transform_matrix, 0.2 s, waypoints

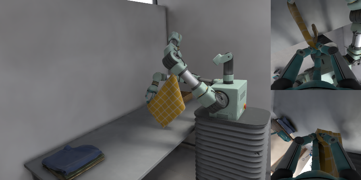R 625 98 992, 8 57 -82, -85 -40 -36, 0, tips 0 -6 148, 8 7 148, -5 1 148. L 385 49 1265, 10 -17 -98, 17 -97 18, 2, tips 0 8 149, -7 -6 143, -10 3 145. Base. Camera -322 1380 1492, 63 -74 -24, -77 -63 -8
right matrix: 0.527 -0.847 0.076 0.625 -0.718 -0.395 0.573 0.098 -0.455 -0.356 -0.816 0.992; gripper: 0.000; thumb: 0.000 -0.006 0.148; index: 0.008 0.007 0.148; middle: -0.005 0.001 0.148
left matrix: 0.981 0.170 0.096 0.385 0.184 -0.969 -0.165 0.049 0.065 0.180 -0.982 1.265; gripper: 0.002; thumb: 0.000 0.008 0.149; index: -0.007 -0.006 0.143; middle: -0.010 0.003 0.145
base: 0.000 0.000 0.000

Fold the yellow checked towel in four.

right matrix: 0.556 -0.806 0.200 0.651 -0.759 -0.396 0.517 0.086 -0.338 -0.440 -0.832 1.023; gripper: 0.057; thumb: 0.000 0.029 0.119; index: -0.034 -0.020 0.103; middle: 0.036 -0.020 0.102
left matrix: 0.979 0.179 0.098 0.371 0.193 -0.968 -0.162 0.042 0.066 0.178 -0.982 1.245; gripper: 0.053; thumb: 0.000 -0.029 0.119; index: -0.032 0.019 0.107; middle: 0.032 0.019 0.107
